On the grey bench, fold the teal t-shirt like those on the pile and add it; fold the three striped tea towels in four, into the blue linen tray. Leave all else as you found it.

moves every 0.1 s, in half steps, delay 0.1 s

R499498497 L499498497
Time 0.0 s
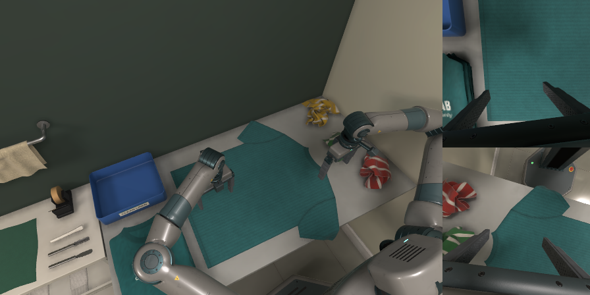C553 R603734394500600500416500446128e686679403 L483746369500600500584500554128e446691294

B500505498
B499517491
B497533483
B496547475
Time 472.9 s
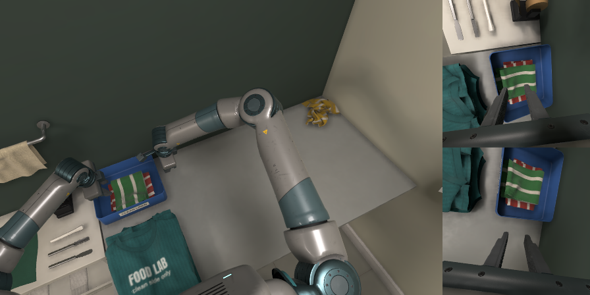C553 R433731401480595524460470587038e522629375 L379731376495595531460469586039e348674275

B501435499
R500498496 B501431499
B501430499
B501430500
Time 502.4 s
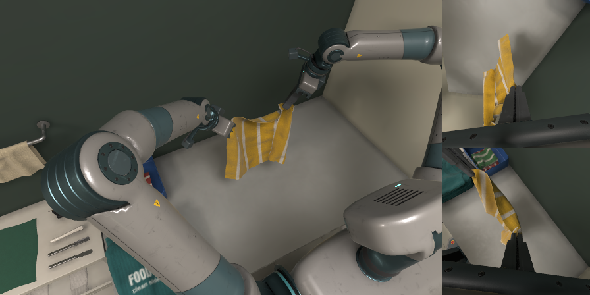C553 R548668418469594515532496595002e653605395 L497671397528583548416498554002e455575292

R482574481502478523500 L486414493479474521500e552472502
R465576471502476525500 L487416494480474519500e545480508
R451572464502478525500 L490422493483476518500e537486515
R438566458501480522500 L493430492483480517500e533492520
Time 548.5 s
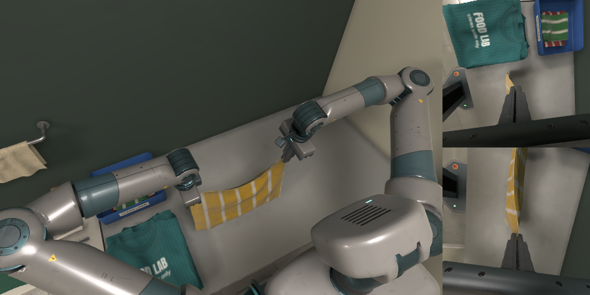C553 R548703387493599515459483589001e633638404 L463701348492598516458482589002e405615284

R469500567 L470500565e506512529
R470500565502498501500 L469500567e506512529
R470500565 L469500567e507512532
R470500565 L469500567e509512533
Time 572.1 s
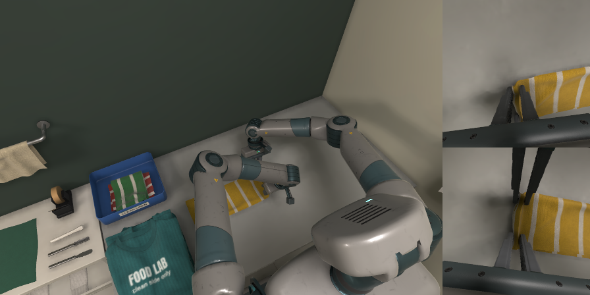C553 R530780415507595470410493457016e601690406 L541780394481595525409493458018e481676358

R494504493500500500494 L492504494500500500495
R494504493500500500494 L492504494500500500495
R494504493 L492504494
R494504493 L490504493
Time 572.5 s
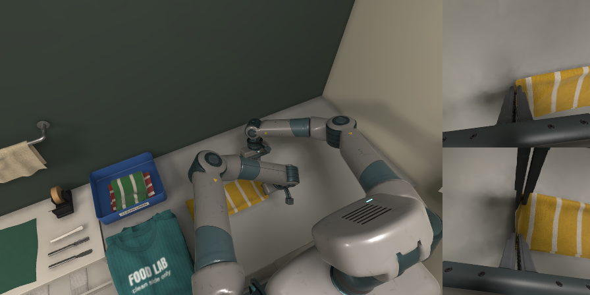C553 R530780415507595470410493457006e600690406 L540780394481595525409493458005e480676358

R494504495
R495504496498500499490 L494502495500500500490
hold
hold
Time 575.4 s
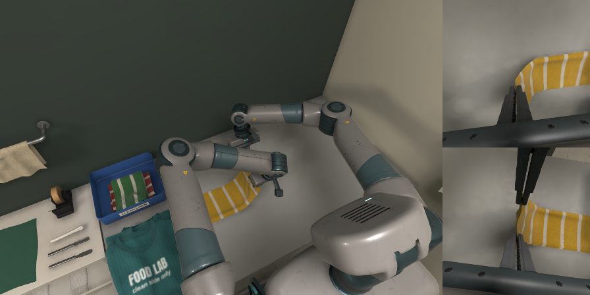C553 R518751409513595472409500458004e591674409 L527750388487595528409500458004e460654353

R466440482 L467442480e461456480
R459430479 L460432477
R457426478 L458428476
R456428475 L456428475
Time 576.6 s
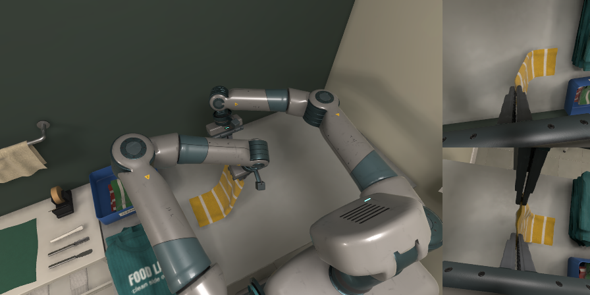C553 R498720400513595472409500458004e573658406 L508720379488595528409501458004e439631338

R448438474e441460475 L448438474
R448436474 L448436474
R452434475 L448436474
R454434476500504500500 L449434476500504500500
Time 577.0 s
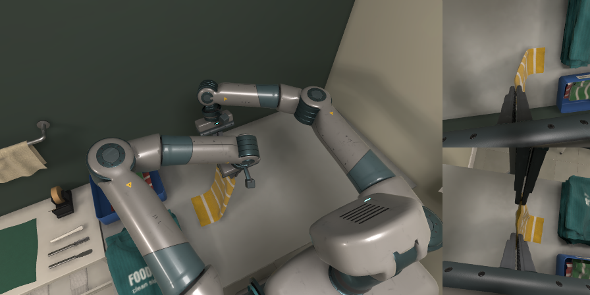C553 R489711396513595472409500458004e564652402 L499710375488595528409501458004e431625329

R457434478500508500500e453446469 L451434477500508500500e452470436
R458434481502512501500e454446470 L450434479500512500500
R459432483502514501500e460446468 L452434480500514500500
R459432483502516501500e460460468 L451434482500516500500
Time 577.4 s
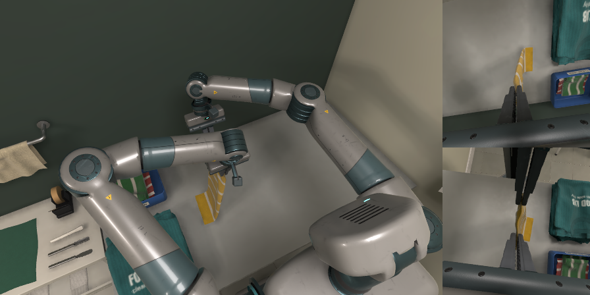C553 R482700393513595472408501461004e557644397 L491700372488595529408501461004e423620319

R460432486500516500500e457464465 L450434484500516500500
R463434489500518500500 L449434485500518500500
R468434492500518500500 L451434486500518500500
R476440495499522502500 L452438489499522502500
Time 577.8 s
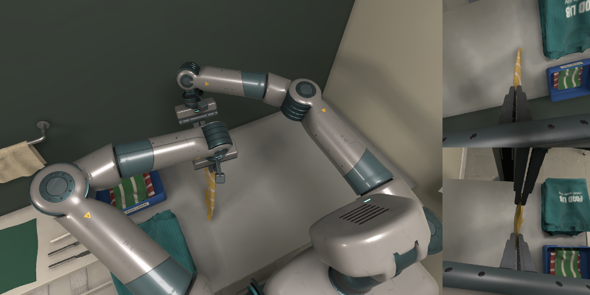C553 R475690391510595471405501469004e551637393 L483690369491595530405501469004e415617308

R485444500501526503500 L457444493500526504500
R491452505500532504500 L461450498500530504500
R497456507501534507500 L466458502501534507500
R498460510501536507500 L469460505501534507500
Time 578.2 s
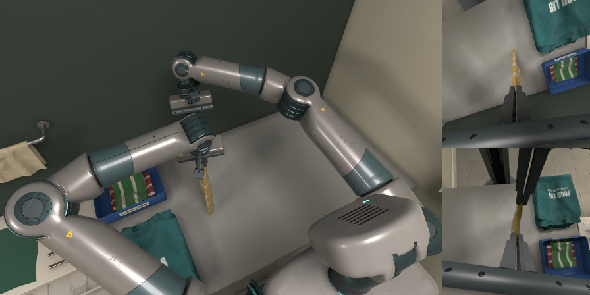C553 R471681391505595470402500482004e549632390 L475681368494595530402500482004e410617299

R500464509501534507500 L470464508501536507500
R500466509499534506500 L469466510501534507500
R502468510499534506500 L470468513501536507500
R501470512500536509500 L469470514501534507500
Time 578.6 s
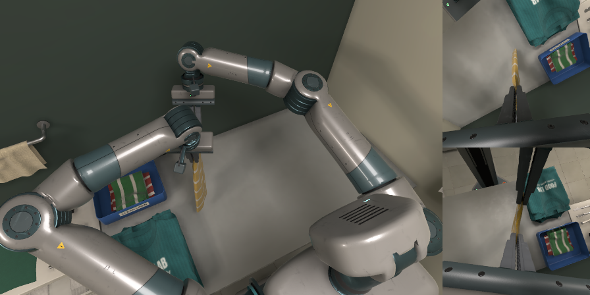C553 R470675393496595471400496501004e554629392 L469675369497595532400496502004e407618294

R503472512501536507500 L472472518501534507500e491508487
R502474514501536507500 L473474520501534507500
R502474514499534506500 L475476521501534507500
R502476514499534506500 L475478521501536507500
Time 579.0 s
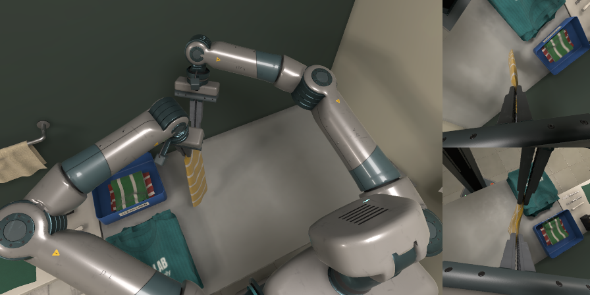C553 R470670395487595473402492521004e560626394 L464670372500595533402493520004e405620291

R500480513501534507500 L476480524501536507500
R500482515503536508500 L477484525503534508500
R501484518503536508500 L480484528504534506500
R501484518504536506500 L482484529506534507500
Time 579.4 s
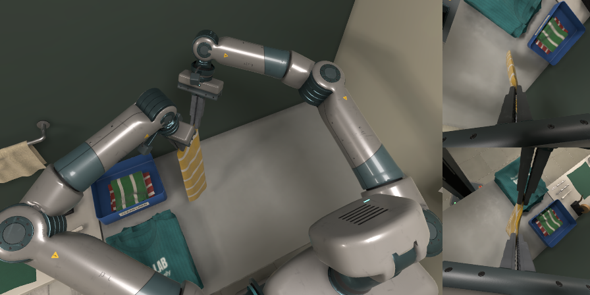C553 R469667397478595477408489539004e565624395 L459667376503594533409489539004e404621291

R501486518504534506500 L480484533506534507500
R499486517506534507500 L480486533506534507500
R498486519506534507500 L477488536506534505500
R499486522506534507500 L478488538506536505500
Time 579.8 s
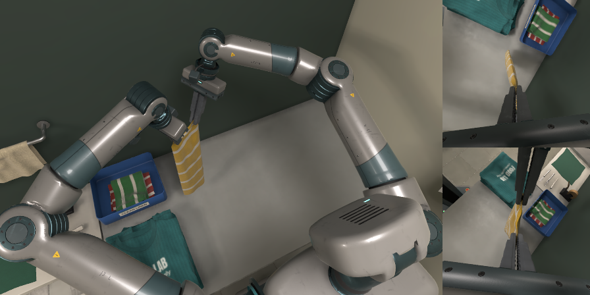C553 R469665400471594484418485555004e570622396 L456665381506594534418485555004e404624292

R499486522506534507500 L480488539508536506500
R499488522506534505500 L479488541507534508500
R498488523506536505500 L480488544507534508500e507508523
R498490523506536505500 L479490545506534507500e508508526
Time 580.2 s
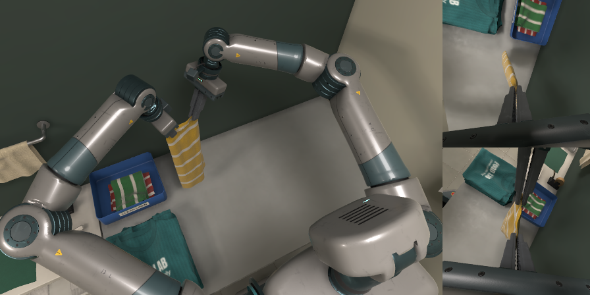C553 R468664404466594493431480569004e573619397 L452664388510593536431480569004e403626293

R500490524506534507500 L478492547506534505500
R500492524506534507500 L478494547506534505500
R500492524506534507500 L480494548506534505500
R499494522505530504500 L483494541506530505500
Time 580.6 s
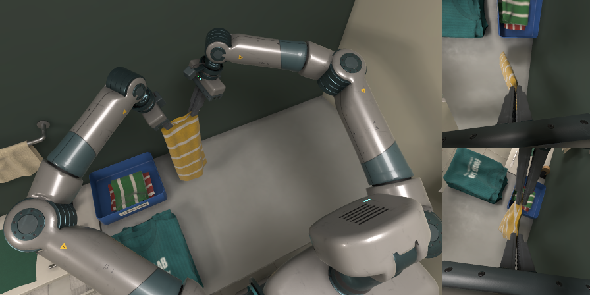C553 R467662408462593503446476580004e576616396 L448663395514592537446476580004e404628297

R501496518505524504500 L487496534505522504500
L493496521503514503500
hold
hold
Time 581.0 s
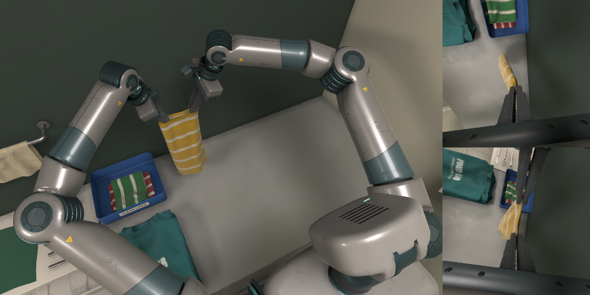C553 R466662411461592510458473587004e576614395 L445662401518591537458473587004e406629301

hold
hold
hold
hold
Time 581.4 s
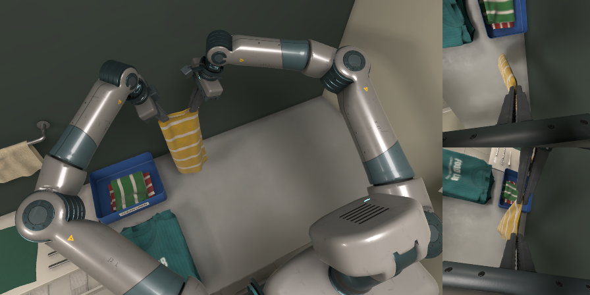C553 R466662412461591511459472587004e577614395 L445662402518591537459473587004e406629301

B500505500
L503498497 B500514500
B500527500
B500538500
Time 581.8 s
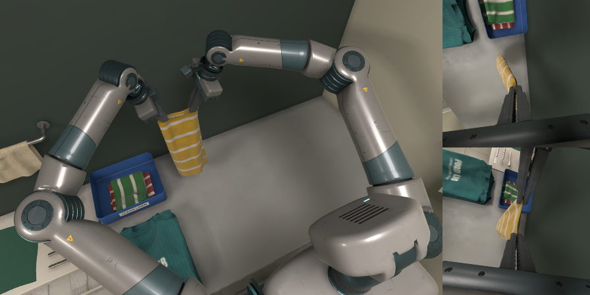C553 R465662411461591511459472587004e575614394 L444662402517591537459473587004e404629301

B500548500
B500556500
B501561500
B501565500
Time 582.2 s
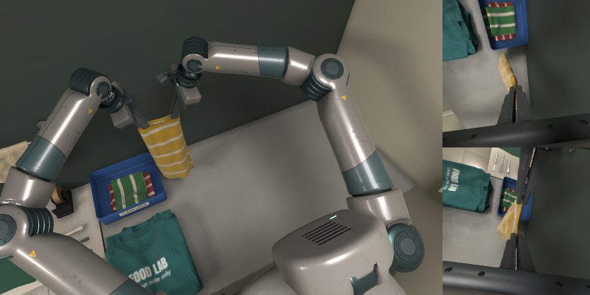C553 R448662403461591511459472587004e558614387 L426662393517591537459473587004e387629293

B500566500
B500565500
B500562500
B500557500
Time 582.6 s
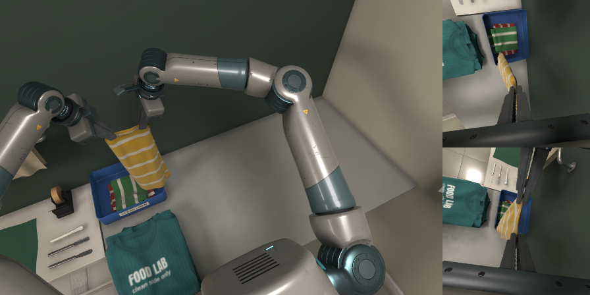C553 R423662392461591511459472587004e534614375 L402662382518591537459473587004e363629282

B500550500
B500541500
B500530500
B500519500
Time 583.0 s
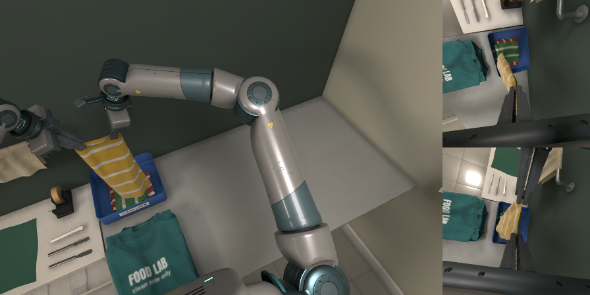C553 R403662383461592511459472587004e515614367 L382662373518591537459473587004e344629273

hold
hold
hold
hold
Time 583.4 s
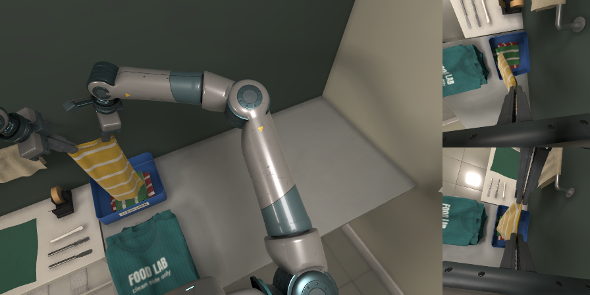C553 R400662381461591511459472587004e511614365 L378662371518591537459473587004e340629271

hold
hold
hold
hold
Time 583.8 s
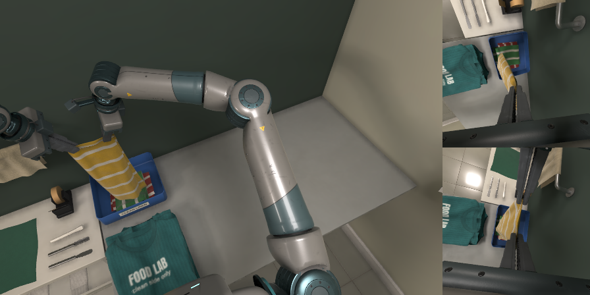C553 R400662381461591511459472587004e510614365 L378662371518591537459473587004e340629271

hold
hold
hold
hold
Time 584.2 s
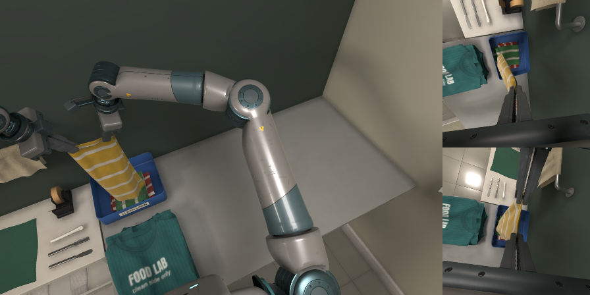C553 R400662381461591511459472587004e510614365 L378662371518591537459473587004e340629271

hold
hold
hold
hold
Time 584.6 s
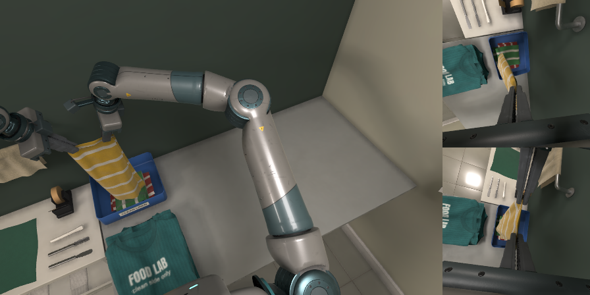C553 R400662381461591511459472587004e510614365 L378662371518591537459473587004e340629271

hold
hold
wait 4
R503506497 L503506497
R501516498 L503514497
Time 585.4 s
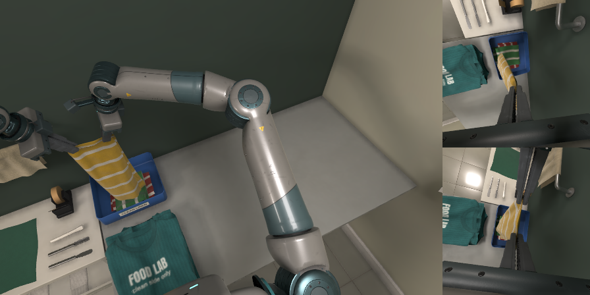C553 R400662381461591511459472587004e510614365 L378662371518591537459473587004e340629271

R499530497 L503530497
R498542499 L501540498
R498548499 L501548498
R499552502 L502548501
